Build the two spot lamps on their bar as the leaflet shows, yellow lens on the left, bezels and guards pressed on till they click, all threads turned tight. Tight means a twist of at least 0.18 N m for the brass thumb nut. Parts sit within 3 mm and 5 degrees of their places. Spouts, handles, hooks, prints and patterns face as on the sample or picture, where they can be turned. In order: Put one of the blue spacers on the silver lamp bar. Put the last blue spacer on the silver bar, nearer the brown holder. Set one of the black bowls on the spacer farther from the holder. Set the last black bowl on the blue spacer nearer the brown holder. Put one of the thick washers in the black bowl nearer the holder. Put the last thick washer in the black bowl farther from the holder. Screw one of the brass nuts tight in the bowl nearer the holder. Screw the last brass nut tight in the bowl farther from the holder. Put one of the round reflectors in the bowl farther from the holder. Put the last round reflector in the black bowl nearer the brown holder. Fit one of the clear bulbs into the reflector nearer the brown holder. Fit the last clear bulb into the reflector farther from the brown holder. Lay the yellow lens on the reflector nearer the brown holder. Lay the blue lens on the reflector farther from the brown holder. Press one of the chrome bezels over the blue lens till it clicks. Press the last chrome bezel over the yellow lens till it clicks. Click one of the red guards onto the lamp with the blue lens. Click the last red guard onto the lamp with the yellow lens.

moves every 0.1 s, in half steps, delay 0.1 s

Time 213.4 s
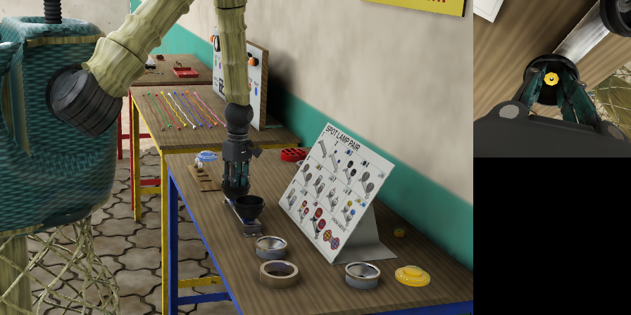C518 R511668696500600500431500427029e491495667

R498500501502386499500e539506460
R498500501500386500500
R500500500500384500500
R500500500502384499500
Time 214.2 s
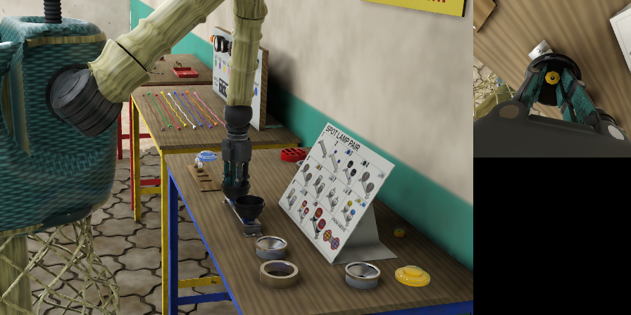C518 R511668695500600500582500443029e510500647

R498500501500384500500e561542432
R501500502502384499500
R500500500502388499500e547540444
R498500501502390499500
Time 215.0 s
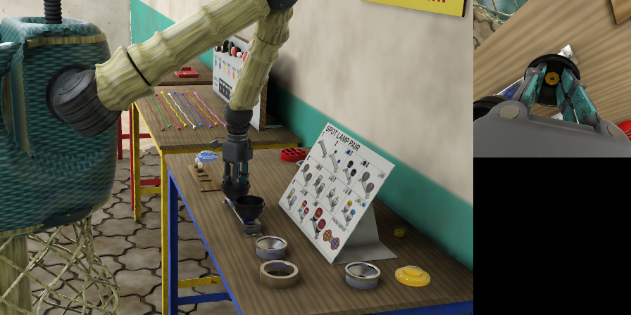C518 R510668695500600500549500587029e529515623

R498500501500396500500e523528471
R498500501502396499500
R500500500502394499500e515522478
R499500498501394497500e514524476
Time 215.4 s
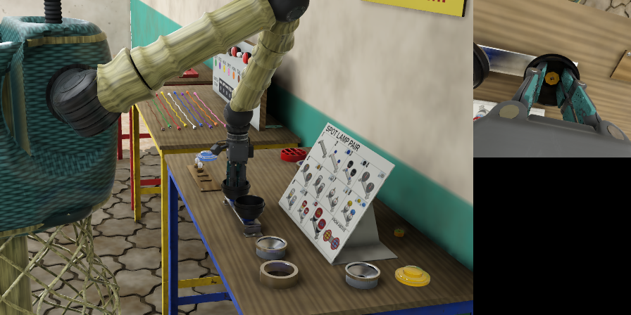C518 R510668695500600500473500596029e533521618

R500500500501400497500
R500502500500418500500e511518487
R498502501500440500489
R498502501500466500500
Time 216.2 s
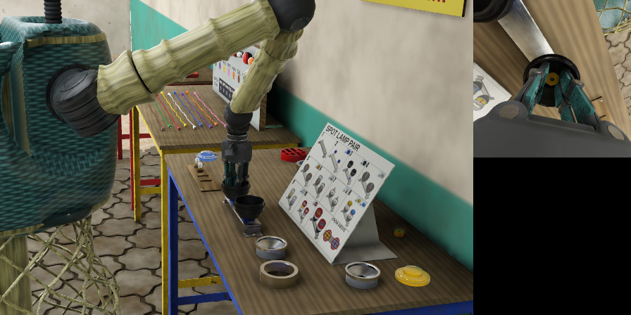C518 R510668695500600500421500562022e536525614

R500500500499596503500e490484515
R500500500500602500500e490484515
R500500500500604500500
R500500500498604501500
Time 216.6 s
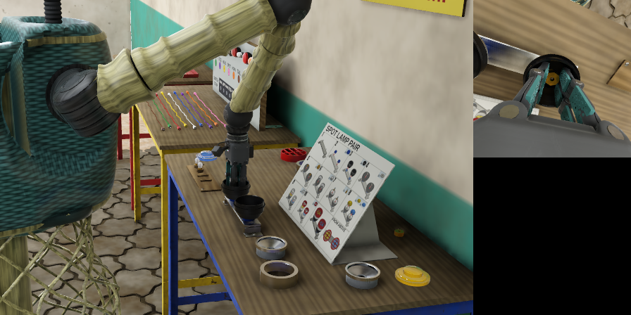C518 R510668695500600500480500598022e534522617

R500500500498604501500e481476524
R500500500498604501500
R500500500498606501500e478474530
R500500500498608501500
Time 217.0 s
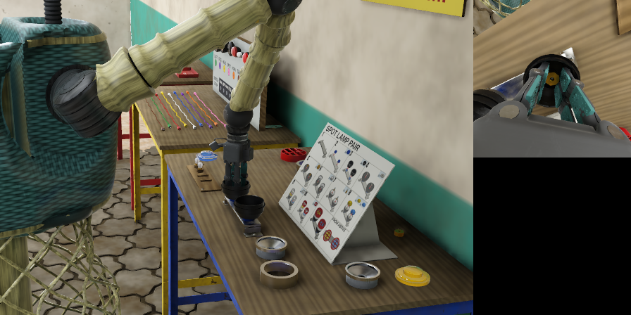C518 R510668695500600500554500584022e531517622

R500500500498608501500e471468539
R500500500498608501500
R500500500498610501500e463466545
R500500500498612501500
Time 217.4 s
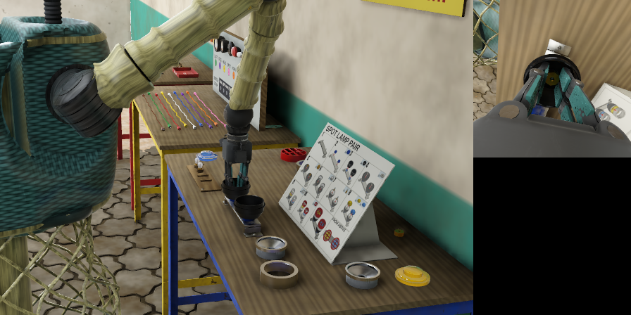C518 R511668696500600500598500519022e524510630

R499500498498616501500e452464558
R499500498498618501500
R499500498497618502500
R499500498497618502500e441472567
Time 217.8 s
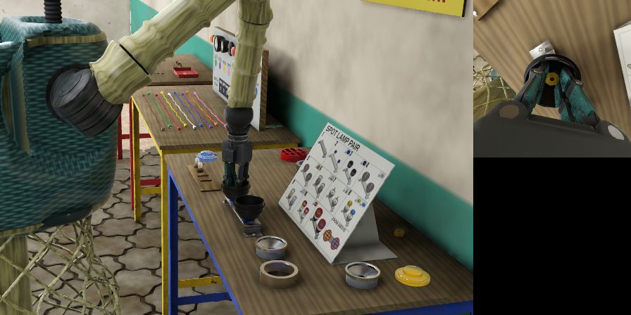C518 R511668696500600501578501438022e514502642

R499500498497620499500e442476564
R499500498497620499500
R499502498496620500500
R499502498497618502500
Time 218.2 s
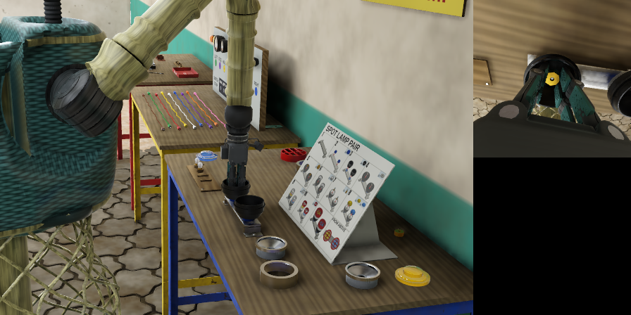C518 R511668696500600501512501401022e503497655

R499502498498618501500
R501502497497618499500
R501502497496618500500
R501502497496620500500e467498535
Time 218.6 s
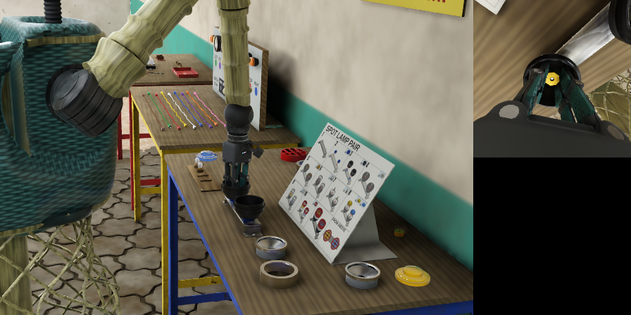C518 R511668696500600501423500436022e494495665

R501502497498620501500
R501502497498618501500
R501502497497600499500
R501500497497576499500
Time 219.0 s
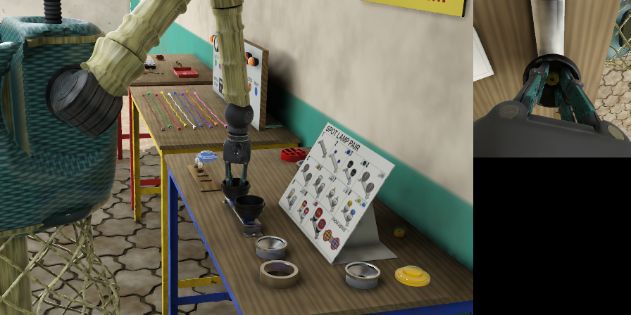C518 R511668696500600501402499518022e488495671

R501500497497546499500
R501500497497518499500
hold
R501500497500500500500
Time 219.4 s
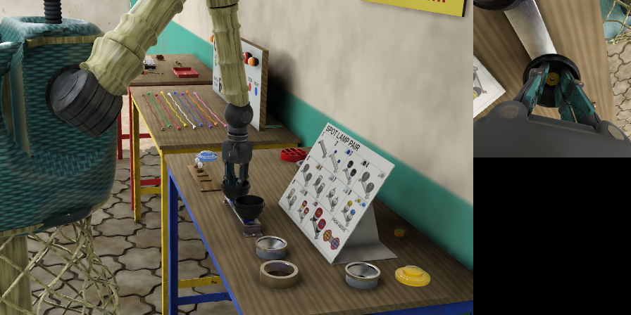C518 R511668696500600500411500545022e484495675

hold
hold
R501498497500486500510
R501496497500468500507
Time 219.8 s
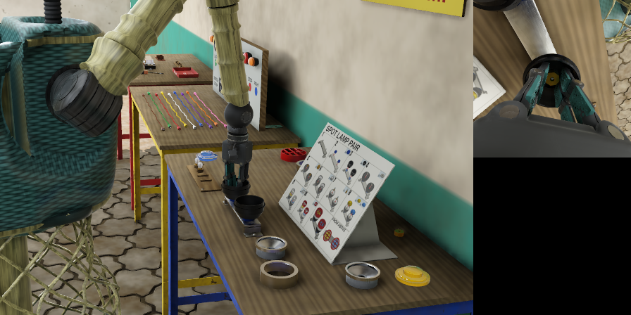C518 R511668696500600501411500545022e484495675

R501496497500434500500
R497498499500402500500
R498500501500388500500e531502469
R498500501500386500500
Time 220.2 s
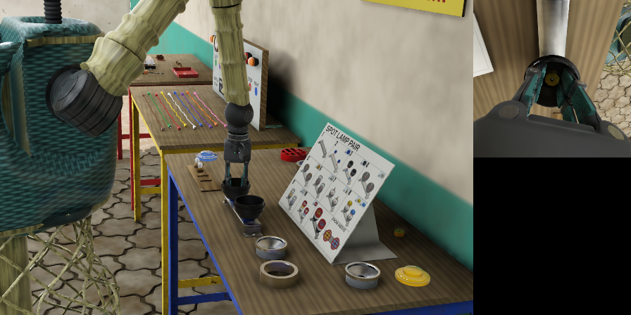C518 R511667696500600500400500491029e486494671

R498500501502386499500
R498500501502386499500
R498500501500386500500e542506461
R501498502500386500500
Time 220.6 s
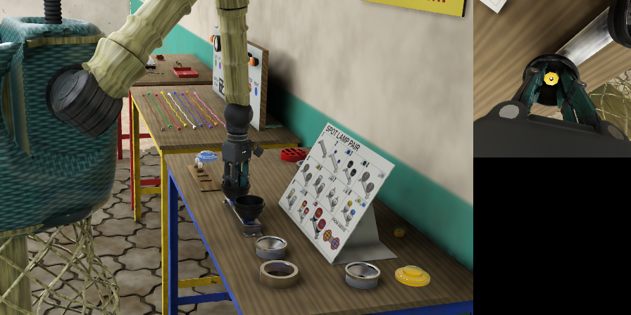C518 R511668696500600500441500419029e493495665

R503500501503386501500
R498500501503388501500
R498500501500388500500
R498498501499386498500e551520447
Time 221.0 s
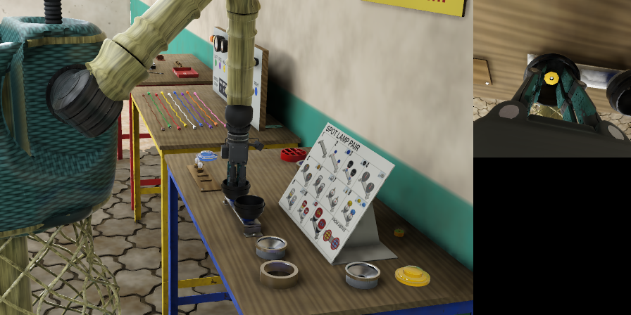C518 R511668696500600500522500402029e503497655

R500500500502386499500
R500500500502386499500
R500500500502386499500e557534434
R498500501502388499500
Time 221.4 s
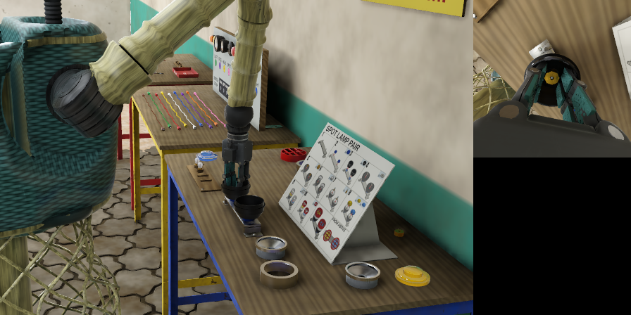C518 R511668696500600500588500453029e514502643

R500500500502388499500e551540440
R500500500500386500500
R500498500499388498500e539538451
R498500501501390497500
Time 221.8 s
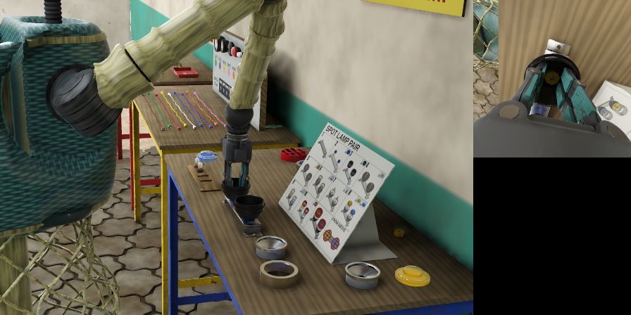C518 R511668695500600500594500535029e525510629

R497500499502392499500e527532462
R497500499500392500500
R500500500500394500500e524530469
R500500500502396499500
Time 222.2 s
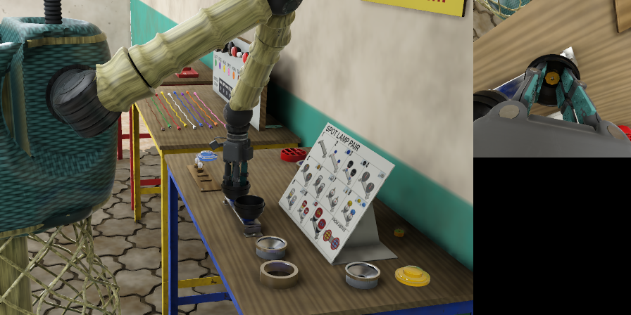C518 R510668695500600500540500592029e531517621

R500500500502396499500e518524474
R498500501499396498500e518524479
R498500501499396498500
R500500500502396499500e511520483
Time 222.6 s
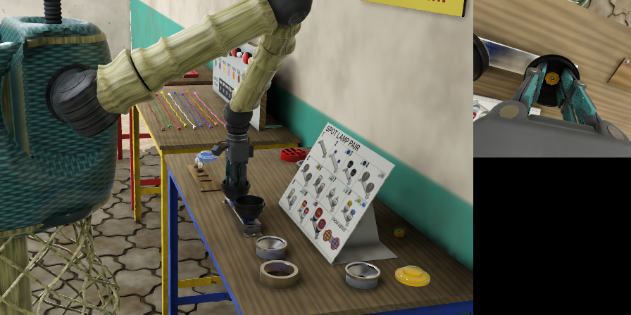C518 R510668695500600500464500593029e535523616

R500500500502402499500e512520480
R497502499500420500500
R500502500500442500489e506512494
R501502502500470500500
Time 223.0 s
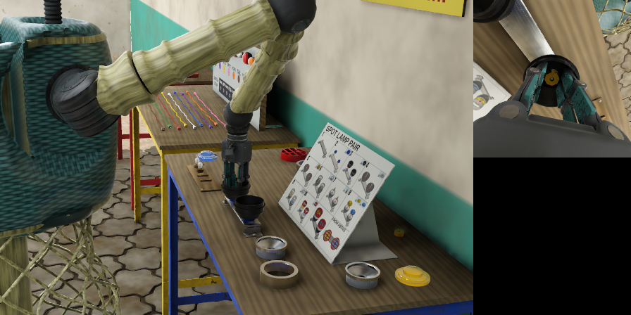C518 R510668695500600500415500552029e537526613

R500502500500498500500
R497502499500528500500
R497502499500556500500e495494507
R497502499498582501500
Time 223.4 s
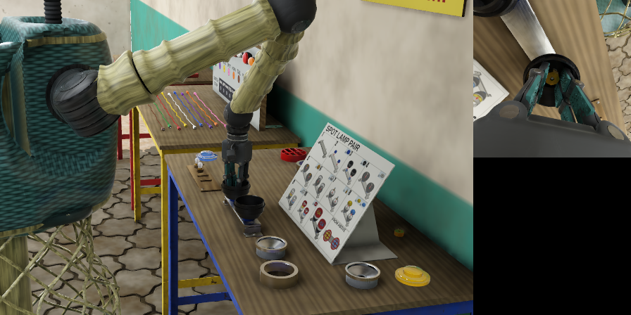C518 R510668695500600500418500557022e537526613

R499502498498600501500e491486517
R500502500498608501500
R500502500499608503500e488480520
R500502500499608503500e487480518
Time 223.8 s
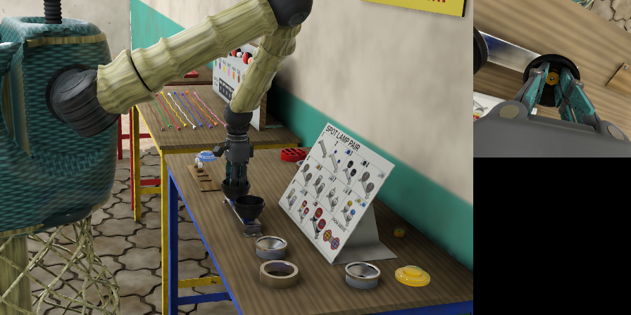C518 R510668695500600500476500597022e535523616

R500500500498608501500e485478522
R500500500498608501500
R500500500498606501500e480474530
R500500500498606501500e478474530
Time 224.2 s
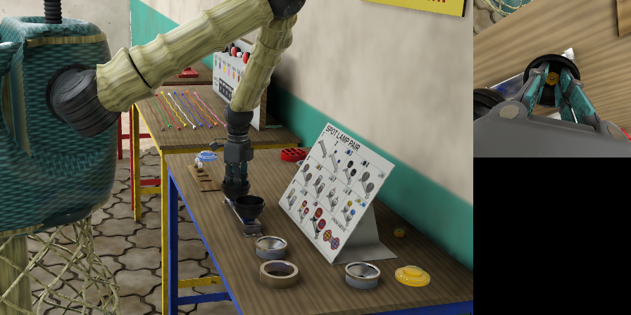C518 R510668695500600501553500585022e532518620

R500500500498606501500e475472534
R500500500498606501500
R500500500498608501500e469468543
R500500500498612501500
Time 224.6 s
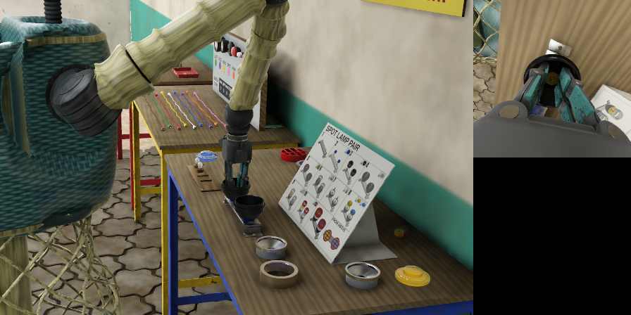C518 R511668695500600501597500522022e526512627

R500500500498614501500e457466554
R500500500498608501500
R500500500498582501500
R500500500498554501500
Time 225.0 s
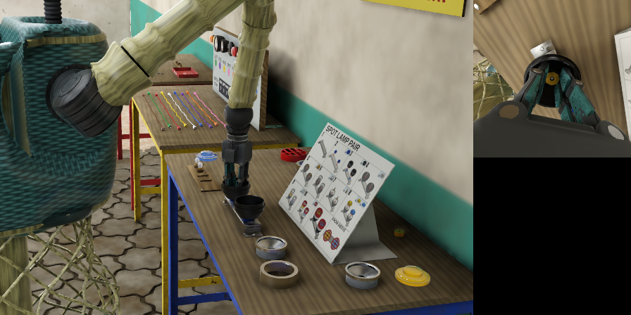C518 R511668696500600501584500446022e518505638

R500500500498540501500
R499500498498538501500e482490521
R499500498499538498500e482492521
R499500498497546499500
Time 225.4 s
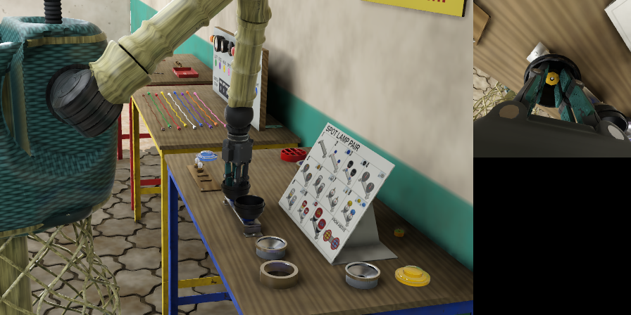C518 R511668696500600500563500422022e513502644

R499502498498574501500
R499502498498602501500
R499502498498614501500
R499502498497616499500
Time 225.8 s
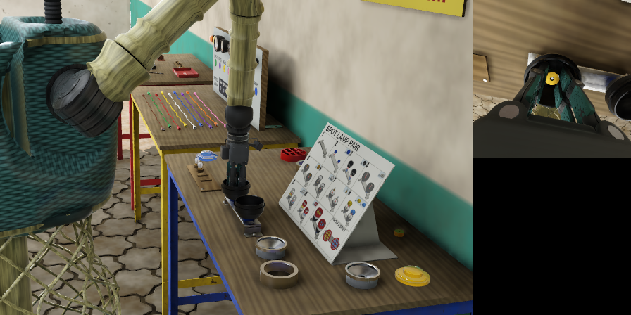C518 R511668696500600501518501402022e506498652

R499502498496616500500e453490551
R499502498497616502500
R501502497498616501500
R501502497497616499500
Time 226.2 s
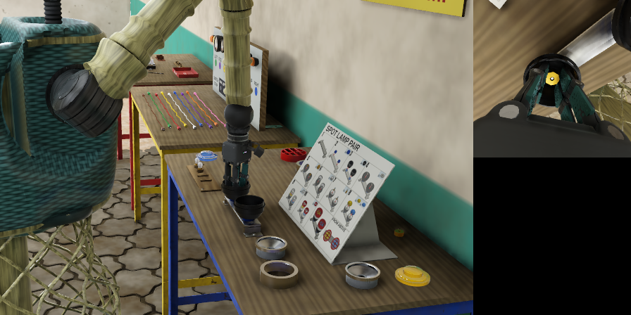C518 R511668696500600501429500430022e496496662

R501502497496618500500
R501502497496612500500e468500534
R501502497498590501500
R501502497500564500500
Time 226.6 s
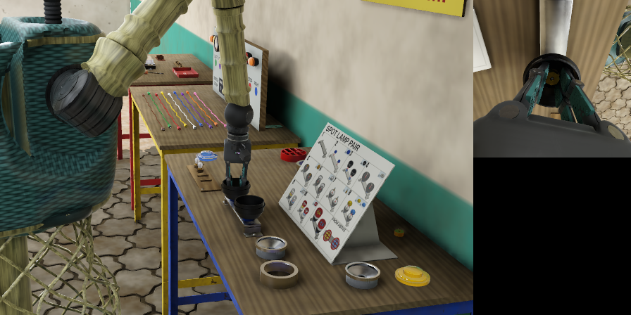C518 R511668696500600500400500506022e489495669

R501502497499534498500
hold
hold
R501498497498488501510
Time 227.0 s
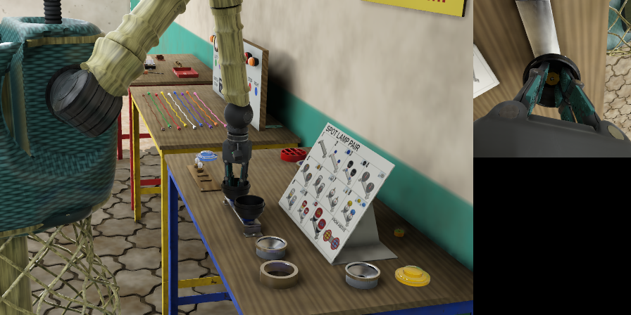C518 R511668696500600501404500528022e487495671

R501496497498470501507
R501496497500436500500
R498498501502406499500
R498500501502394499500
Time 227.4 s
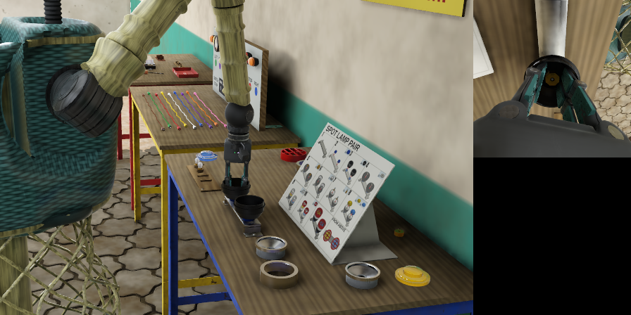C518 R511668695500600500400500495029e488495669

R500500500500392500500e533502468
R500500500500392500500
R499500503502392499500
R498500501502392499500e538508461
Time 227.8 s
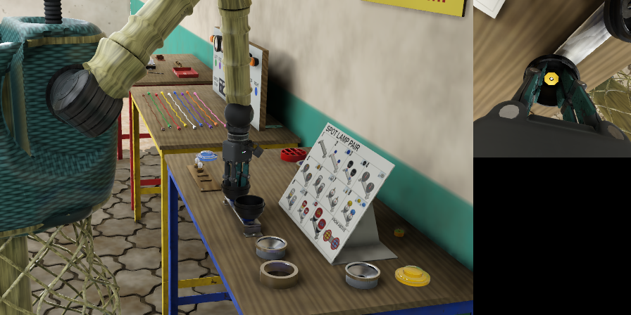C518 R511668696500600500435500424029e495495663

R498498501500392500500
R500498500500392500500
R500500500502392499500
R498500501502392499500e555522442
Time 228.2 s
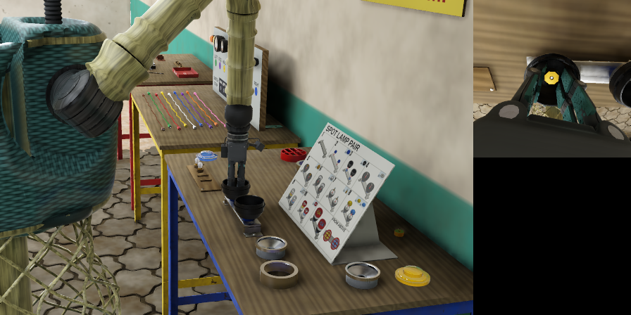C518 R511668696500600500511500401029e503497654

R498500501500392500500
R502500499500392500500
R500500500502396499500e552532441
R498500501502414499500
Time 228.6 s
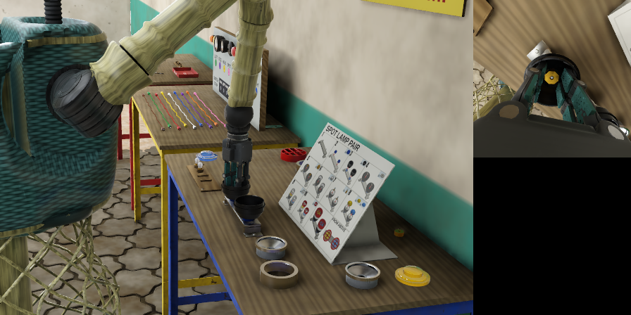C518 R511668695500600500579500439029e515502642

R498502501500438500486
R500504500500468500500
R501502502500492500500
R500502500500514500500
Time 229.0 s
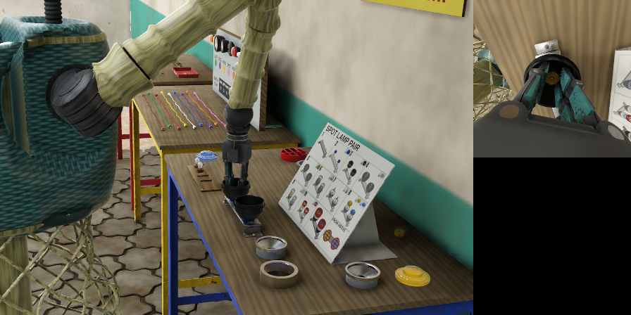C518 R511668696500600500596500473022e521507634

R500502500500530500500e489492513
R500502500500548500493
R500502500500560500500
R500502500498554501500
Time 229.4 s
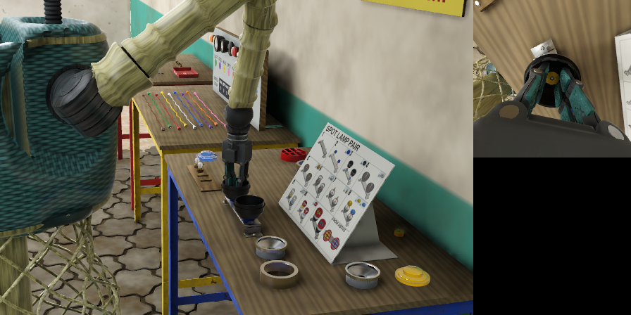C518 R511668696500600500586500449022e519505637

R500502500498542501500e483490523
R500502500500542500500
R500502500500546500500e479488528
R500502500498548501500
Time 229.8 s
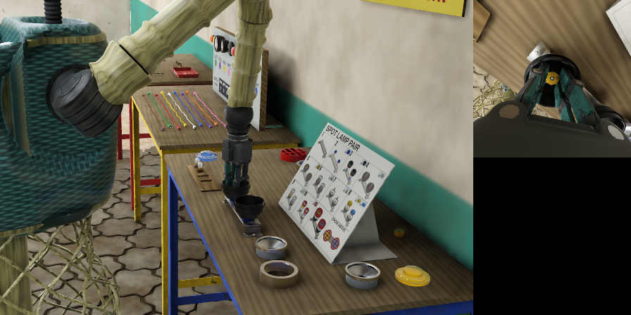C518 R511668696500600500565500424022e514502643

R500502500498548501500
R500502500498546501500
R500502500499546498500e475490530
R500502500499548498500
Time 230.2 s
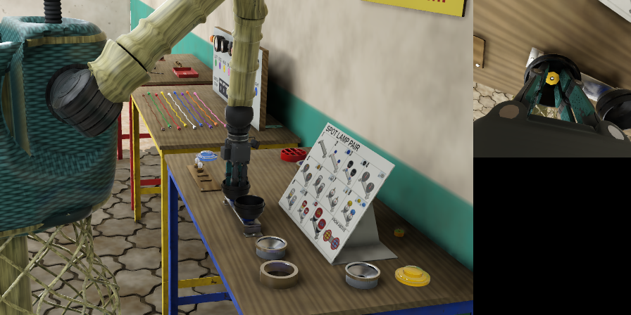C518 R511668696500600500539501408022e510500648

R499502498498548501500
R499502498498548501500
R499502498498548501500
R499502498498548501500
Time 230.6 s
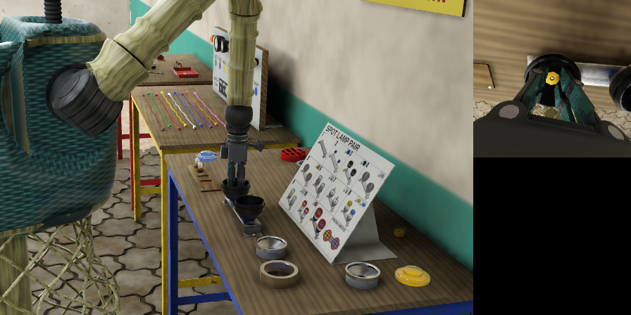C518 R511668696500600501501501400022e505498653

R499502498498548501500
R499502498497548499500
R500500500500492500500
hold
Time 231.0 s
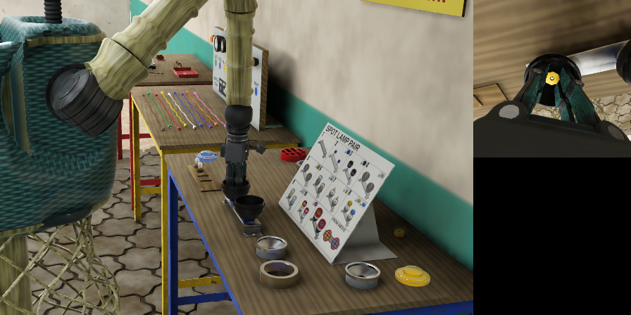C518 R511668696500600500472500404022e500496658

hold
hold
hold
R500500500500500500510
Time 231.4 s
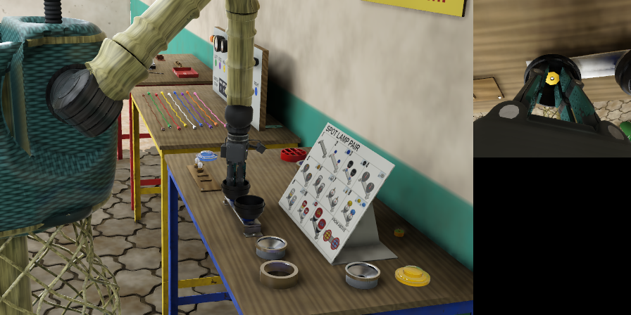C518 R511668696499600501483501401022e502497656

R500500500500500500507
hold
hold
R500496500
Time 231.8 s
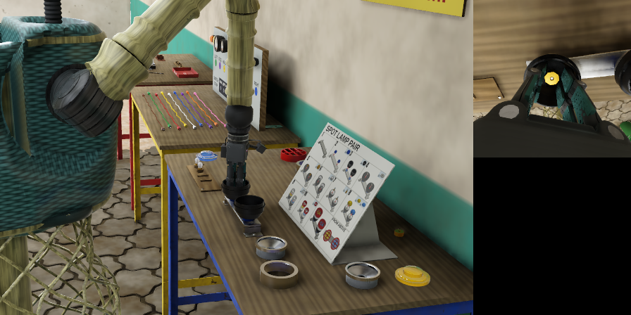C518 R511668696499600501483501401029e502497656

R500482500
R500464500
R502448499e493468451
R505436497e495464434
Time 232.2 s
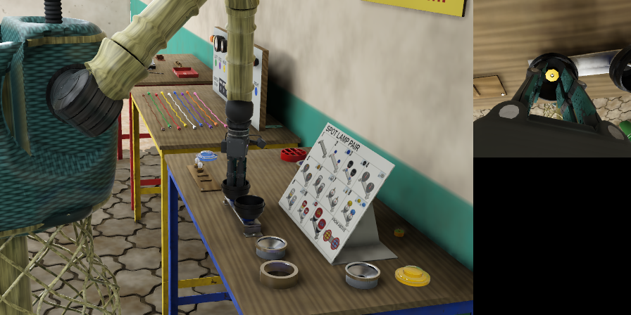C518 R511663696500600501483501401029e501494653

R523420492500498500500e501460408
R545408486500494500512e508464386
R570412477499490498500e521478376
R585422471499486498500e531496378
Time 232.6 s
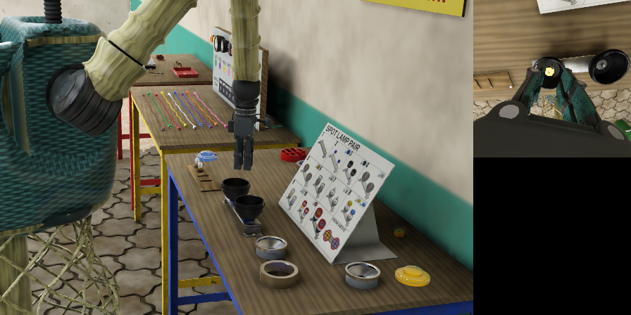C518 R518645693500600501486501401035e501486634

R598432471500484500500e533506386
R603440468500484500500e531514398
R602442466499484498500e527518409
R602440466499482498500e522520419
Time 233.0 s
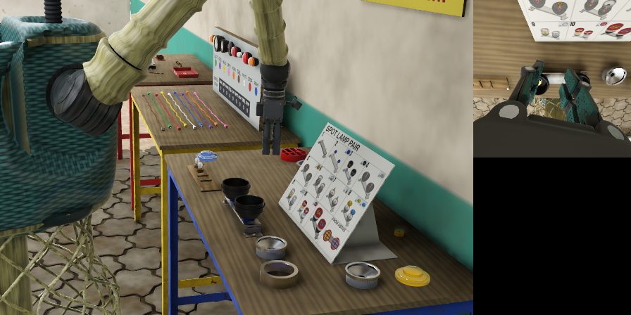C518 R538630686500600501498501400041e507487609

R603440468499482498500e519522430
R603442468499484498500e518524437
R603444468499484498500e518524446
R604448465499484498500e520526457
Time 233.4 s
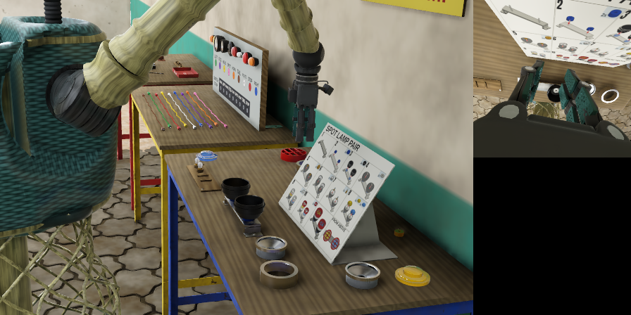C518 R560618679500600501511501401041e512492592

R608454463499484498500e523530467
R610462464497484499500e527534474
R613472465499484498500e531538483
R615482464499484498500e534542491
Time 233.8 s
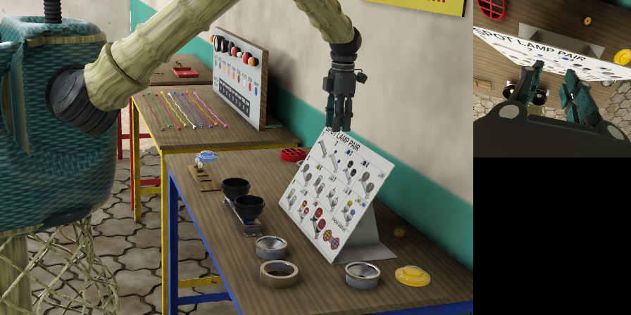C518 R584608670499600500523500403041e517498584

R614498462499484498500e537548498
R614514462499484498500e542554506
R612530463499484498500e545560511
R607544466499484498500e545566516
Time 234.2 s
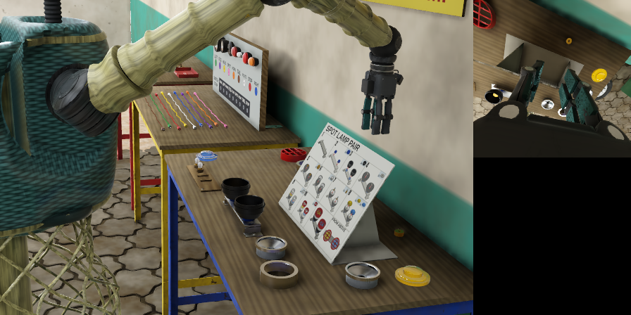C518 R608608662499600500535501406041e525509582

R594566471499486498500e545570519
R579586477501490497500e542570522
R550604486e536564519
R525616495e531562515
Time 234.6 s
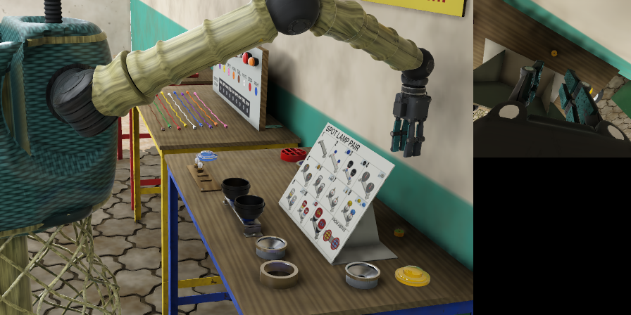C518 R627623655499600501543501410041e535524586

R507622501e527556515
R499624503e525554516
R496622505e523556517
R496616505e523560517
